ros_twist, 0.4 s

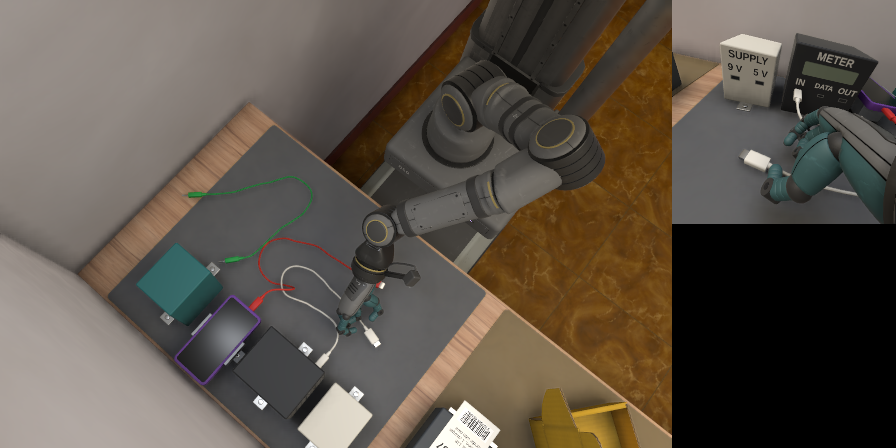R 489 99 23, 16 51 -85, 95 -30 0, 16, tips 14 19 91, 14 60 92, 5 36 62. Base. Camera 649 143 1158, -24 -18 -96, -64 77 1

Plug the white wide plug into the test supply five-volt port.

twist: {linear: {x: 0.005, y: 0.024, z: -0.012}, angular: {x: 0.00, y: 0.00, z: 0.06}}
gripper: {position: 0.016}
thumb: {thumb_x: 0.000, thumb_y: 0.000, thumb_z: 0.000}
index: {index_x: 0.000, index_y: 0.000, index_z: 0.000}
middle: {middle_x: 0.000, middle_y: 0.000, middle_z: 0.000}
cmd_vel: {linear: {x: 0.000, y: 0.000}, angular: {z: 0.000}}
